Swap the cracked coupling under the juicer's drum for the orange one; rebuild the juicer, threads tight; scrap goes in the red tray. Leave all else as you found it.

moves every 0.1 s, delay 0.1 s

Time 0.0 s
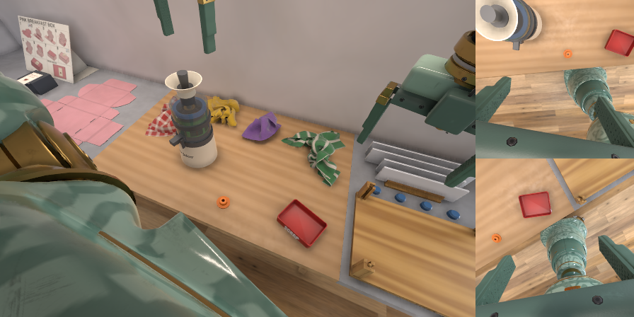C550 R558563297500600499574499432110e594506234 L474544354500600500573500432110e411495319 E542550

hold
B500502501
B501506503
L499500500 B502512506
B503519509
R498500501 B504526512
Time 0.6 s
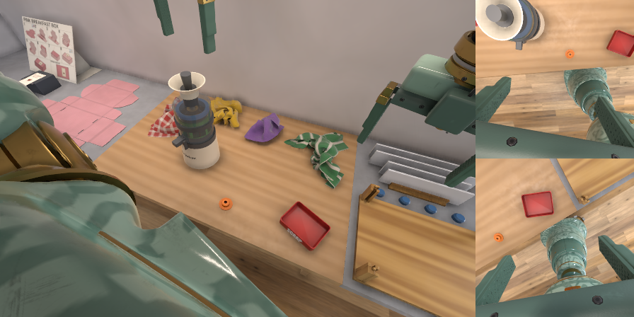C550 R558564298500600499574499432110e594506234 L474544354499600500573500432110e412495319 E542550

B504532514
B505537516
B506541519
B506546521
B506549523
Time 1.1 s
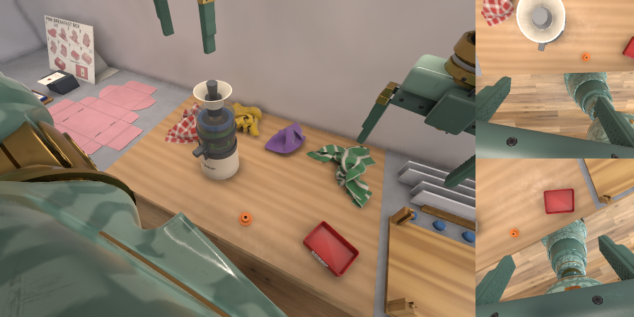C550 R558563297500600499574499432110e595506232 L474544354500600500573500432110e413495318 E542550

B507553524
B507555525
B507557526
B507558527
R500499499 B508558527
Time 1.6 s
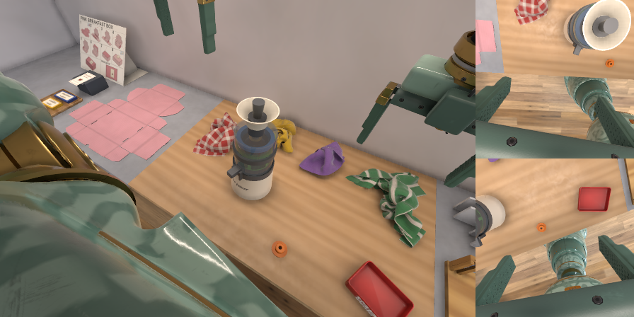C550 R558564297500600499574499432110e596506231 L474544354500600500573500432110e414495317 E542550

B507556526
B507556525
B507554524
B507551523
B506547522
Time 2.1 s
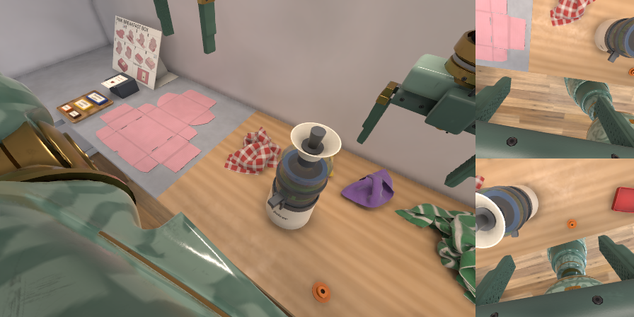C550 R558563297500600499574499432110e596506231 L474544354500600500573500432110e414495318 E542550

B505542519
B505538517
B505532515
B504527513
B503521510
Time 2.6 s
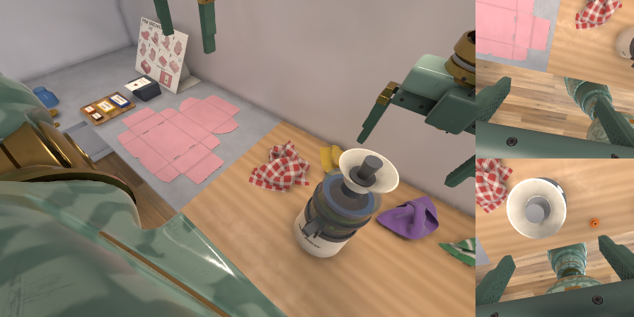C550 R558563297501600499574499432110e595506233 L474544354500600499573500432110e413495318 E542550

B502514506
B501507503
hold
hold
hold
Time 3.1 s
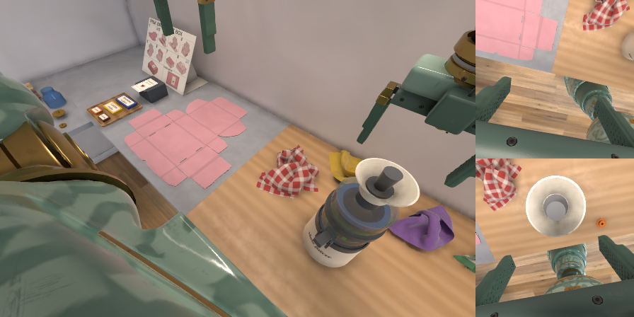C550 R558563297501600499574499432110e594506234 L474544354500600499573500432110e411495319 E542550

hold
hold
E492501
E468503
E435507
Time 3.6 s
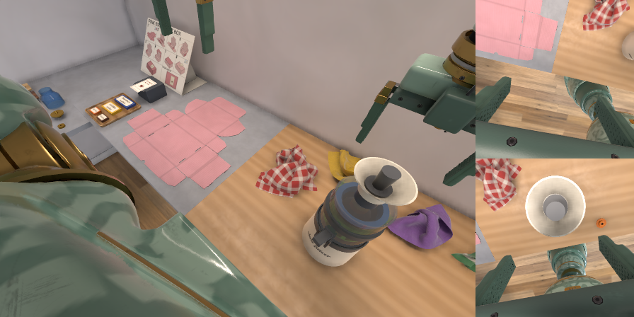C550 R557563298500600499574499433110e594506235 L474544354500600499573500432110e411495319 E542550

E402510
E381512
E378513
E393511
E424508
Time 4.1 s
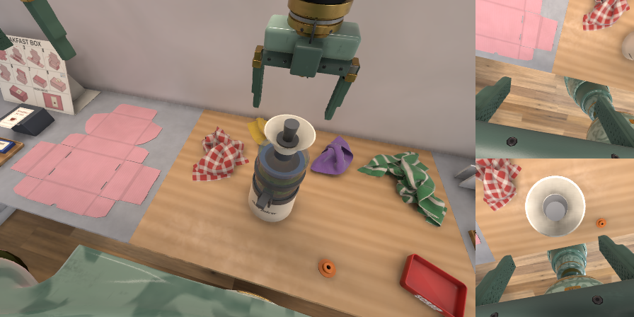C553 R520562319501600500596499473110e581505279 L420543331500600499596500472110e380494271 E515553

hold
hold
hold
hold
hold
hold
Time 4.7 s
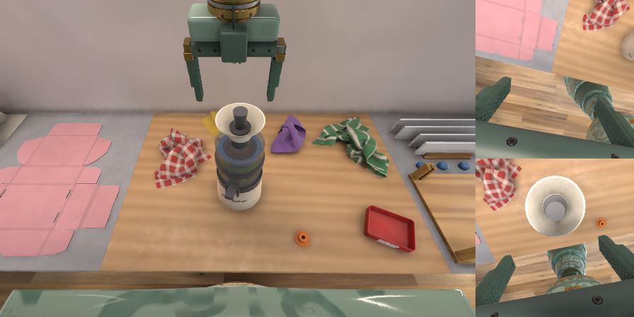C555 R496562322501600500600499500110e565504300 L396542307500600499600500499110e373493239 E500554

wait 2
L499501499501499499500
L497503497501496497500
L494506496501494494500e493509491
L493508495502492491500e491513488
L493511495503490489500e488518485
L495515496503489487500e486523485
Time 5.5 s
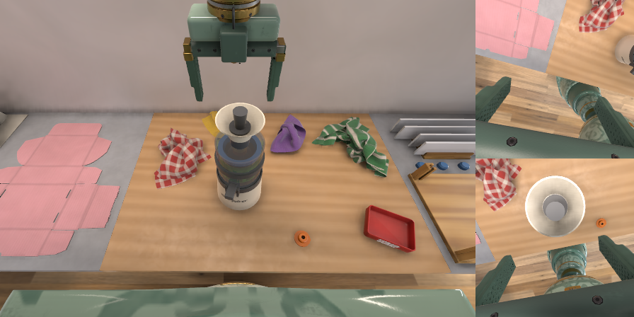C555 R496562322501600500600499500110e565504300 L394545306508600502599492507110e370497236 E500554

L498519497503489485500e485528486
L502521499503489483500e485533488
L509523502502489481500e485537491
L516524506501490479500e486541497
L524524510501492478500e488543503
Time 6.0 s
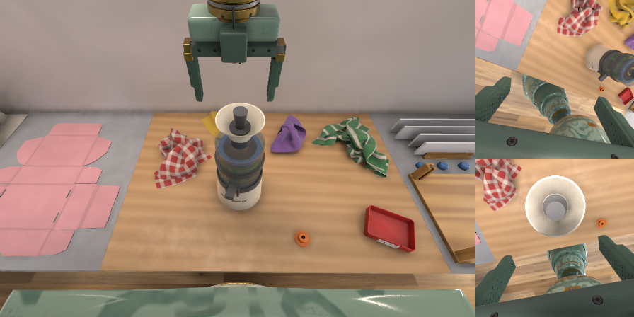C555 R496562322501600500600499500110e565504300 L394555306535593511590463525110e362513229 E500554

L533523514500495478500e490544509
L537517516500498481500e493541517
L537512518500501484500e496536525
L536506519501504488500e500531530
Re500501500 L537502520501507492500e503525535
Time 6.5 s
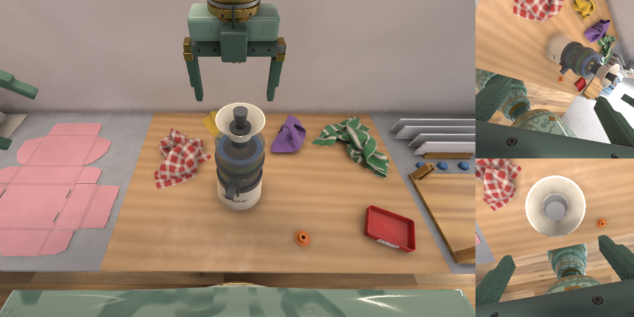C555 R496562322501600500600499500110e565504300 L411565313565575514569435531110e358534236 E500554

L538497520502509496500e505518538
L542493519503510498500e509510544
L542493517503510501500e511503542
L538492514503509503500e512495538
L535490512503509505500e513489536
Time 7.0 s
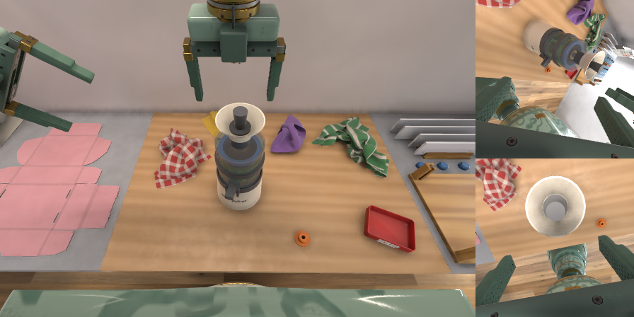C555 R496562322501600500600499500110e565504300 L431564322571570505568429519110e361543255 E500554

L531490510503508506500e515485534
L527491508503507507500e514484528
L523492506503506507500e513482523
L518493504503505507500e512482519
L514493504503504506500e510482515
